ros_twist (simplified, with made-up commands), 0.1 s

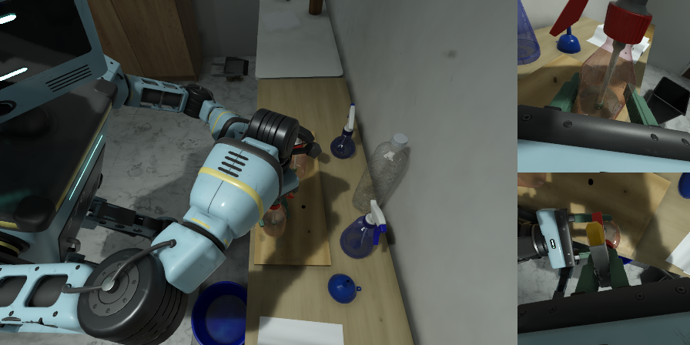R 571 -8 180, 0 0 -100, 54 -84 0, 16. L 572 -11 67, 33 -91 -26, -94 -34 0, 63. Base. Camera 572 -330 720, -6 58 -81, 100 3 -5

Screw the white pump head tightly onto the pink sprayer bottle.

right_twist: {linear: {x: 0.000, y: 0.000, z: 0.000}, angular: {x: 0.02, y: 0.04, z: -2.02}}
right_gripper: {position: 0.000}
left_twist: {linear: {x: 0.000, y: 0.000, z: 0.000}, angular: {x: 0.00, y: 0.00, z: 0.00}}
left_gripper: {position: 0.057}
cmd_vel: {linear: {x: 0.000, y: 0.000}, angular: {z: 0.00}}
